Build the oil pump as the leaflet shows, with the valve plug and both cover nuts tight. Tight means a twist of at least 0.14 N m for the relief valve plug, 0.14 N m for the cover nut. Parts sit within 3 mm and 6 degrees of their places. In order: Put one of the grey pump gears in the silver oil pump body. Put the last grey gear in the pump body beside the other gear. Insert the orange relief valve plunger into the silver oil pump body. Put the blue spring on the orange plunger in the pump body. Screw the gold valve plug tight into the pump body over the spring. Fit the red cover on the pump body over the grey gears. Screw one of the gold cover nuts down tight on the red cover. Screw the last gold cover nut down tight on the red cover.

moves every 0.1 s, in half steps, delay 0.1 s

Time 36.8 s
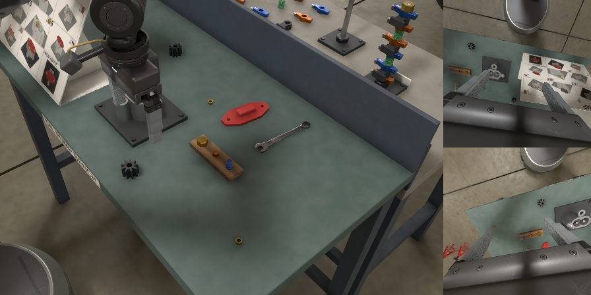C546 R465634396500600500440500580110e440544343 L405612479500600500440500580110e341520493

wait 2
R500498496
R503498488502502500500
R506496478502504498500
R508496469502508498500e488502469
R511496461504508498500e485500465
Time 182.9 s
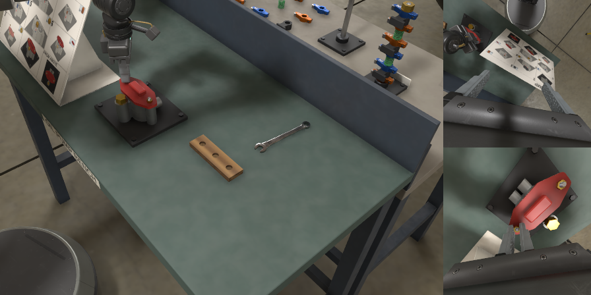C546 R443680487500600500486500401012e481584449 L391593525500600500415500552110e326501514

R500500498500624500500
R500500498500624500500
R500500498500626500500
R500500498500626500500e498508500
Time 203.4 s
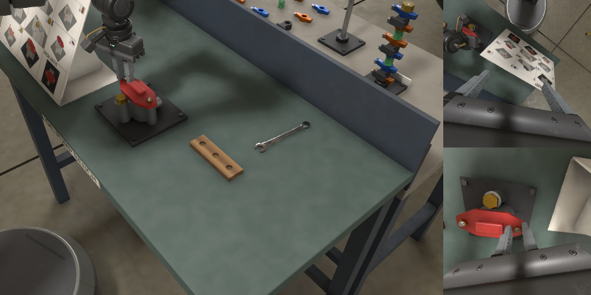C546 R442681487500600500408500539021e481589448 L391593525500600500415500552110e326501514

R500500500500376500500
R500500500500374500500
R500500498500374500500e498488506
R502500500500374500500
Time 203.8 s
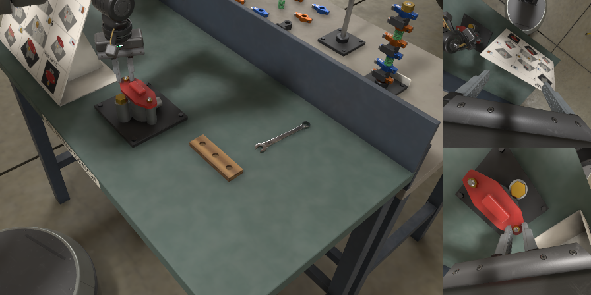C546 R442681487500600500409500459021e481587448 L391593525500600500415500552110e326501514

R500500500500372500500
R500500500500372500500
R500498500500372498500e495484512
R500498500500372498500
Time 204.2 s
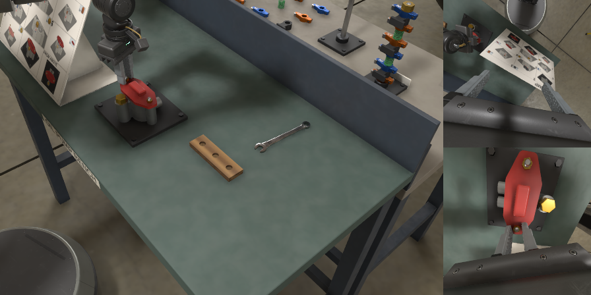C546 R443681487500600500470500405021e481585449 L391593525500600500415500552110e326501514

R498500500500372500500
R498500500500372500500
R500500500500374500500e495486510
R500500500500372500500
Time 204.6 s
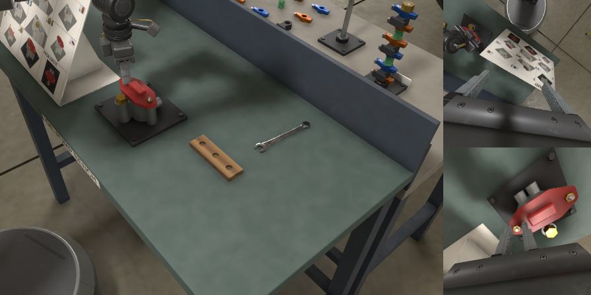C546 R443681487500600500551500414021e481582450 L391593525500600500415500552110e326501514

R500500500500372500500
R500498500500374500500
R500498500500374500500e495484508
R500500500500374500500
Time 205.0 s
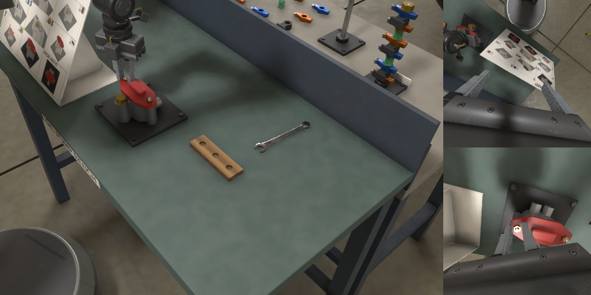C546 R443681487500600500598500480021e480580452 L391593525500600500415500552110e326501514

R500500500500374500500
R500500500500398500500
R500500500500440500500
hold
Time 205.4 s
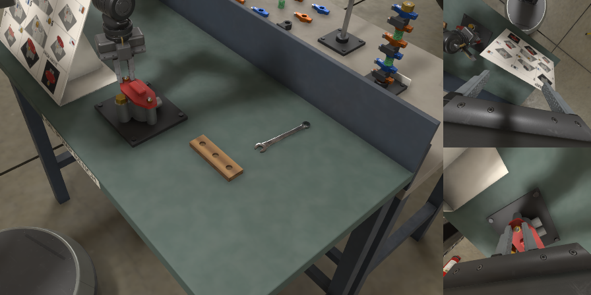C546 R443681487500600500590500545021e480578453 L391593525500600500415500552110e326501514

hold
hold
R500500500500502500479
hold
hold
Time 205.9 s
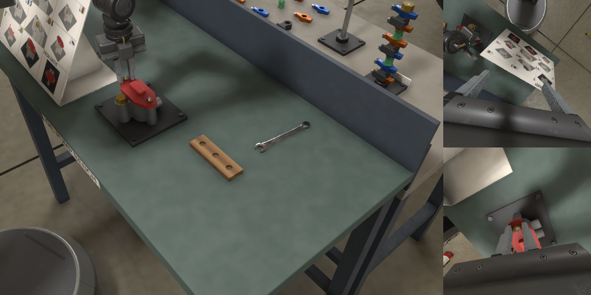C546 R443681488500600500589500546020e480578453 L391593525500600500415500552110e326501514

hold
hold
hold
R500498500500524500500
R500498500500568500500e500502498 Le500498500
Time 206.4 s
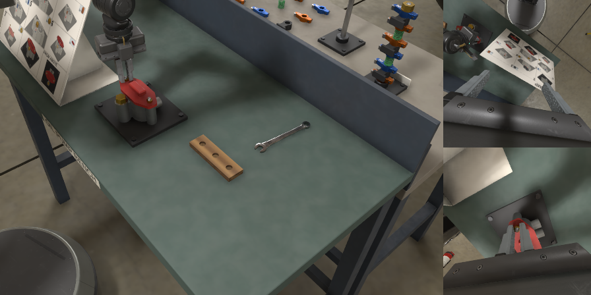C546 R443681487500600500589500545012e480578453 L391593525500600500415500552110e326501514

R500498502500608500500
R500498500500626500500
R500498500500628500500
R500498500500626500500e502508494
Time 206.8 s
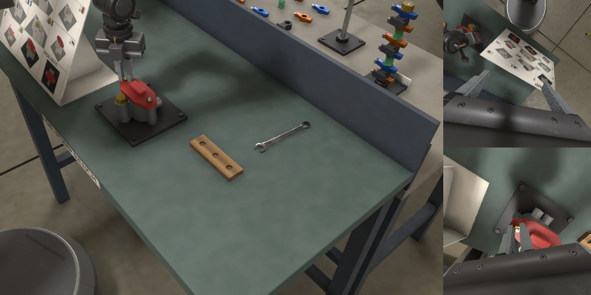C546 R443681487500600500595500469012e480581451 L391593525500600500415500552110e326501514

R502498500500628500500
R502498500500628500500
R502498500500626500500
R502498498500628500500e500510496
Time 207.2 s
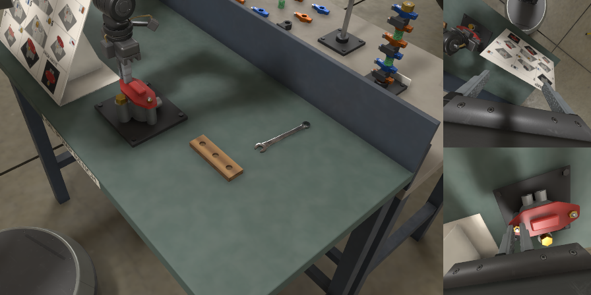C546 R443681487500600500540500408012e481583450 L391593525500600500415500552110e327500514

R500498498500626500500
R500498498500628500500
R500498498500626500500
R500498498500628500500e500510496
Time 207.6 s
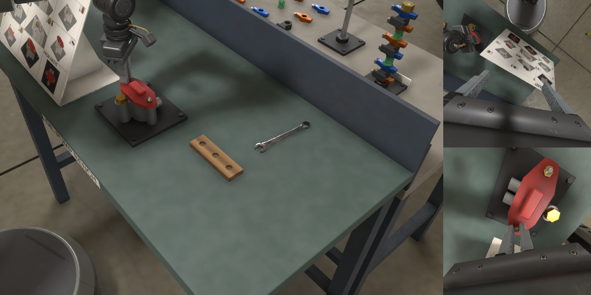C546 R443681487500600500469500405012e481585449 L391593525500600500415500552110e326501514

R500498498500628500500
R500498498500628500500
R498498498500626500500e500506498
R498498498500626500500
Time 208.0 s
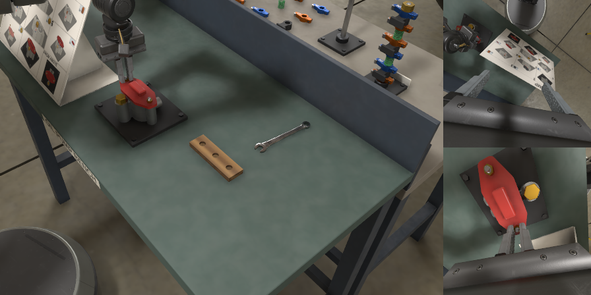C546 R443681487500600500405500470012e481587448 L391593525500600500415500552110e326501514

R498498498500628500500
R498498498500628500500
R498498498500602500500
R498498498500558502500
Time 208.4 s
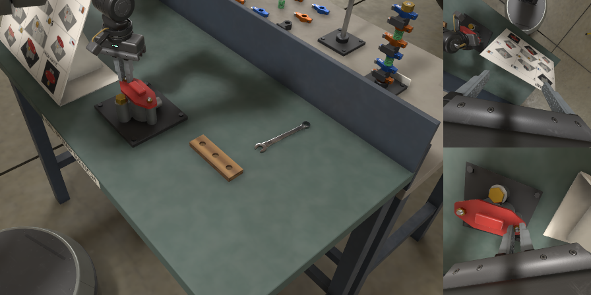C546 R443681487500600500412500547012e481590447 L391593525500600500415500552110e326501514

hold
hold
hold
R498498498500498500510
R498498498500498500509
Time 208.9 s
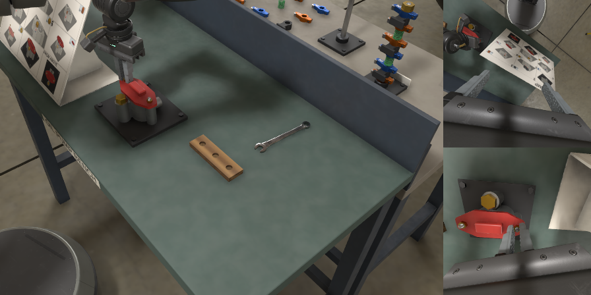C546 R443681487500600500417500555012e481590447 L391593525500600500415500552110e326501514

hold
hold
R498500502500474500500e500488506
R500500502500430500500
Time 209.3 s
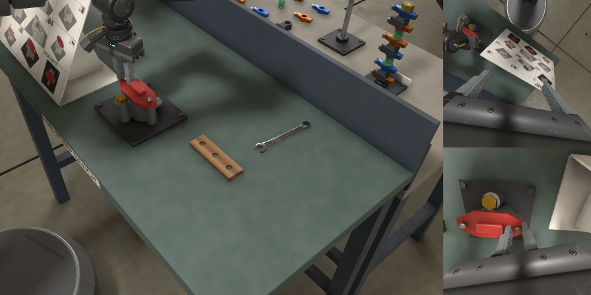C546 R443681487500600500416500555021e481590447 L391593525500600500415500552110e326501514

R500500502500392500500
R500500498500376500500
R500500500500372500500
R500500500500374500500e497488508
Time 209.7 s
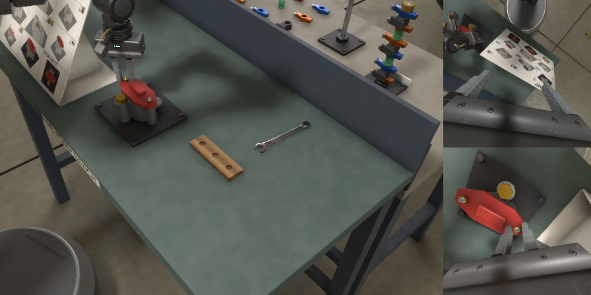C546 R442681487500600500401500489021e481588448 L391593525500600500415500552110e326501514

R500500500500372498500
R500498500500372498500
R498498500500372500500e497484508
R500498500500374500500
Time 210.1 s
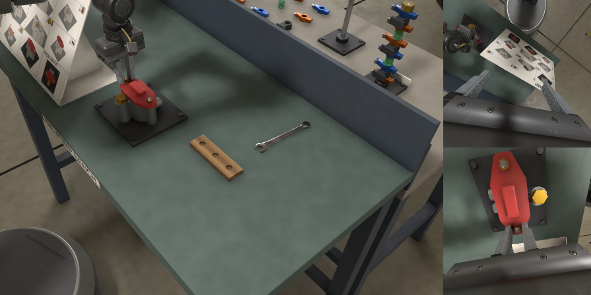C546 R443681487500600500434500425021e481586449 L391593525500600500415500552110e326501514

R500500500500374500500
R500500500500372500500
R500500500500372500500
R500500500500372500500e497482508
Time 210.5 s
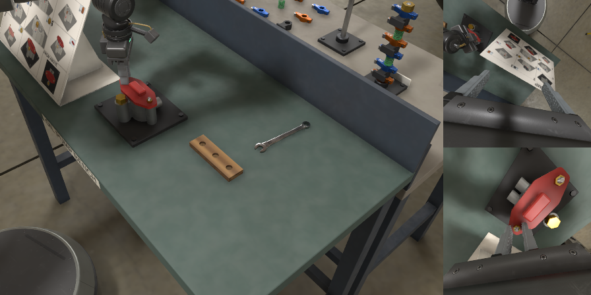C546 R442681487500600500511500401021e481584450 L391593525500600500415500552110e326501514

R500500500500374500500
R500498500500374498500
R500500500500374500500
R500500500500372500500
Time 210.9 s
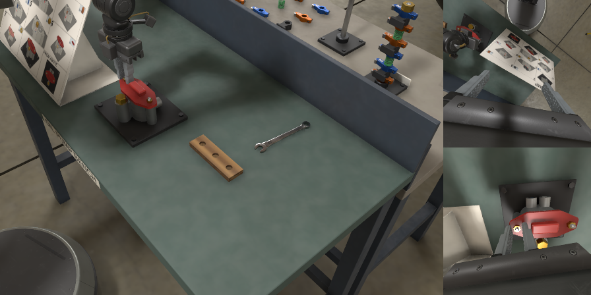C546 R443681487500600500581500441021e480581451 L391593525500600500415500552110e327500514

R500500500500372500500e498486506
R500500500500372500500
R500500500500398500500
R500500500500442500500
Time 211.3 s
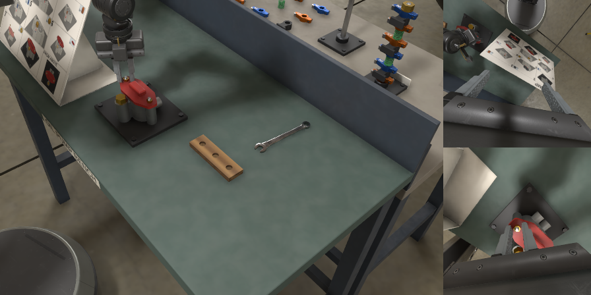C546 R443681487500600500595500531021e480579453 L391593525500600500415500552110e327500514

hold
hold
hold
R498500500500502500479
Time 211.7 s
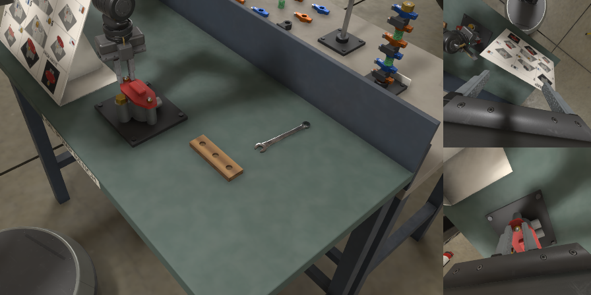C546 R443681487500600500589500546021e480578452 L391593525500600500415500552110e327500514

hold
hold
hold
hold
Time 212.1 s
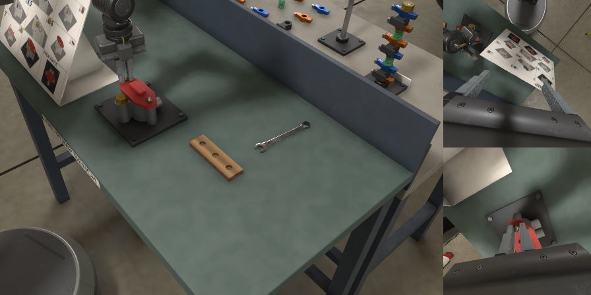C546 R443681487500600500589500545012e480578453 L391593525500600500415500552110e327500514

hold
R500498500500524500500
R500498500500568500500e502500498
R500498502500608500500
R500498502500624500500
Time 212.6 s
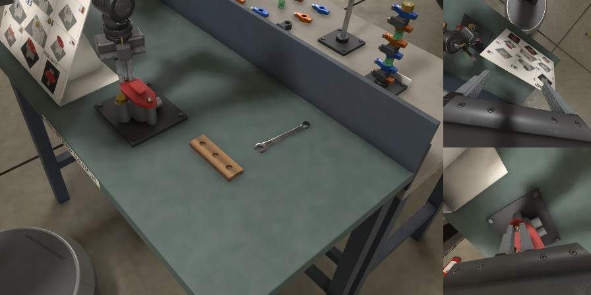C546 R443681487500600500598500519012e480579452 L391593525500600500415500552110e326501514

R500498500500626500500
R500498500502628500500
R502498500502628500500e503508492
R502498500500628500500
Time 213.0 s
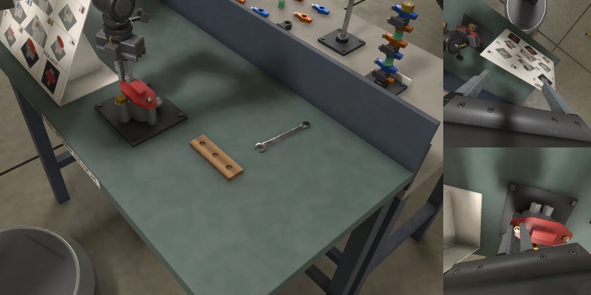C546 R443681487500600500586500449012e480582451 L391592525500600500415500552110e326501514

R502498500500628500500
R500498500500628500500
R500498498500628500500e500510496
R500498498500626500500
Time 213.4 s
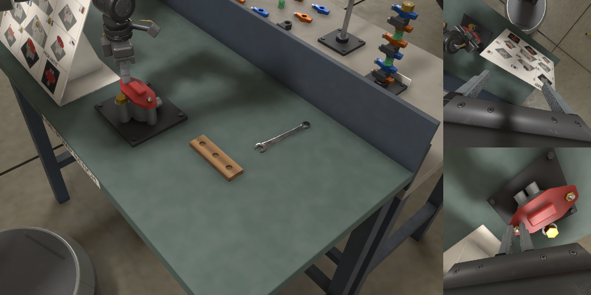C546 R443681487500600500509500400012e481584450 L391593525500600500415500552110e326501514

R500498498500626500500
R500498498500628500500
R500498498500628500500e500510496
R500498498500628500500
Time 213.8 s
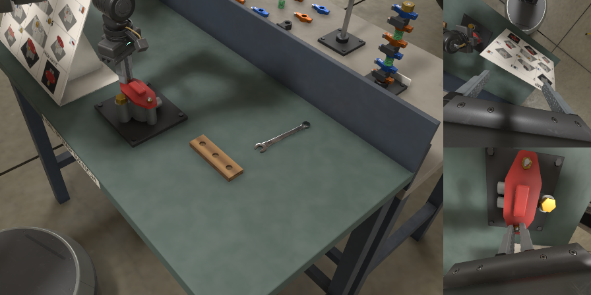C546 R443681487500600500440500420012e481586449 L391593525500600500415500552110e326501514

R498498498500628500500
R498498498500628500500e502508494
R498498498500628500500
R498498498500626500500
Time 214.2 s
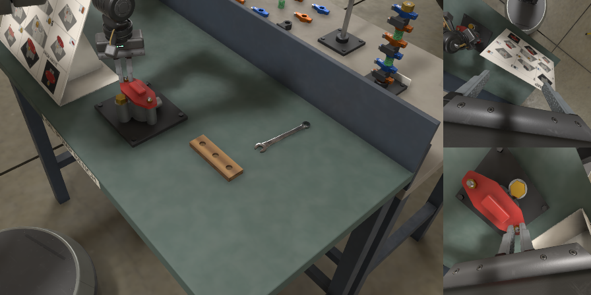C546 R443682487500600500400500492012e481588448 L391593525500600500415500552110e326501514

R498498498500602500500e500506498
R498498498500558500500
hold
hold
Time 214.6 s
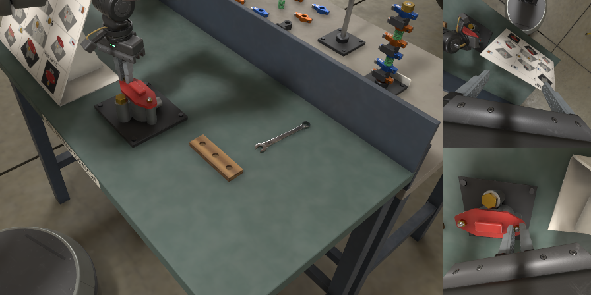C546 R443682487500600500416500554012e481590447 L391593525500600500415500552110e326501514

hold
R498498498500500502510
R498498498500500500509
hold
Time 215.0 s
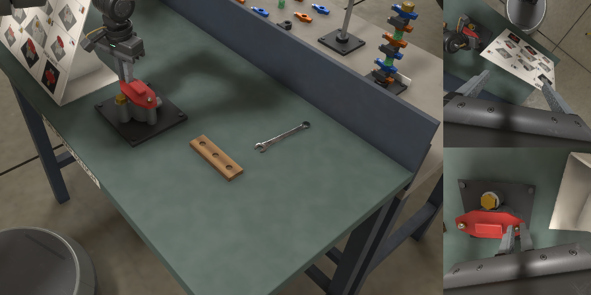C546 R443682487500600500417500556020e481590447 L391593525500600500415500552110e326501514

hold
R498500502500474500500
R500500502500430500500
R500500500500392500500e498490506
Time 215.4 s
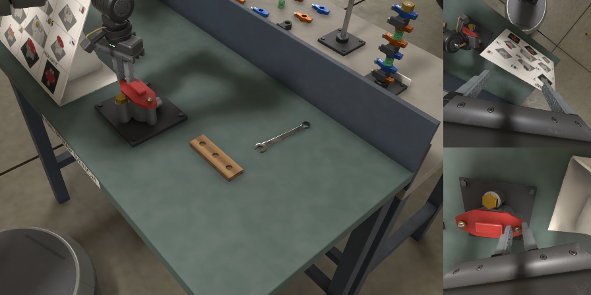C546 R442681487500600500412500547021e481589447 L391593525500600500415500552110e326501514

R500500500498376500500
R500500500498374500500
R500500500500372500500
R500500500500372500500e500488504
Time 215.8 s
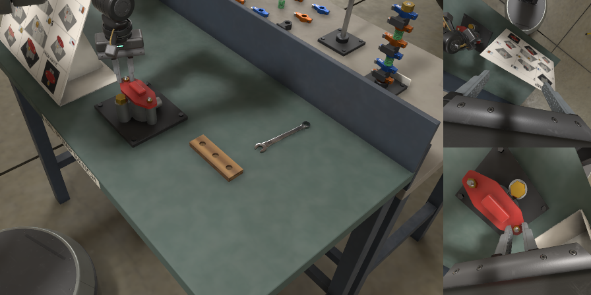C546 R442681487500600500409500459021e481588448 L391593525500600500415500552110e326501514

R500500500500374500500
R500498500500372500500
R500500500500372500500e500486504
R500500500500398500500
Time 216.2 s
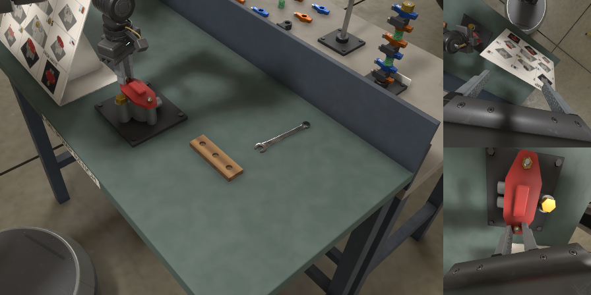C546 R443681487500600500469500405021e481585449 L391593525500600500415500552110e326501514

R500500500500444500500
hold
hold
R500500500500500500500
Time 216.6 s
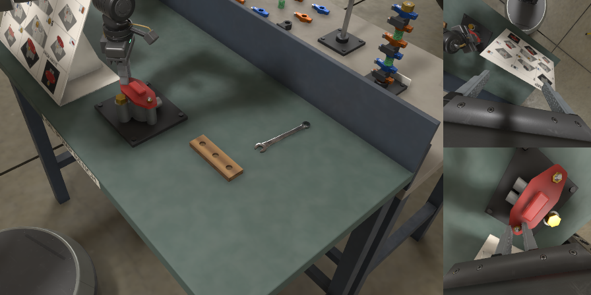C546 R443681487500600500494500400021e481584450 L391593525500600500415500552110e326501514

hold
hold
R500498500500500500479
hold
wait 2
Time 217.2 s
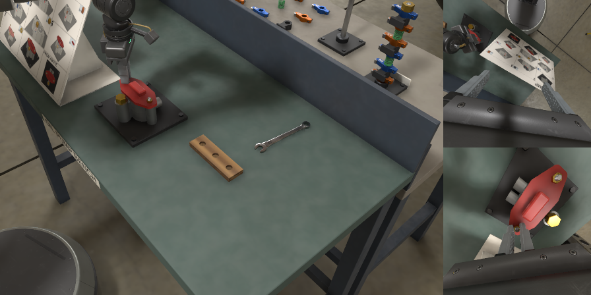C546 R443681487500600500494500400012e481584449 L391593525500600500415500552110e326501514

R500500500500508500500
R500500500500550500500
R500500498500592500500
R500500498500606500500e500504498
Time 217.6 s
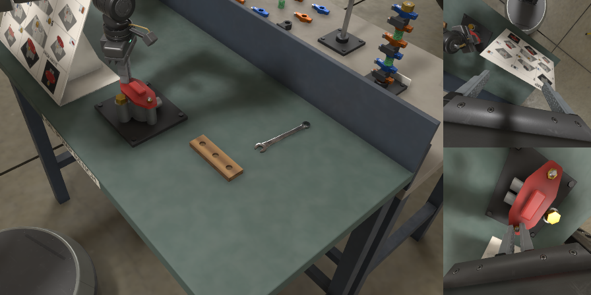C546 R443681487500600500476500403012e481585449 L391593525500600500415500552110e326501514

R500500498500596500500
R500500498500586500500
R498500498500578500500
R498500500500552500500
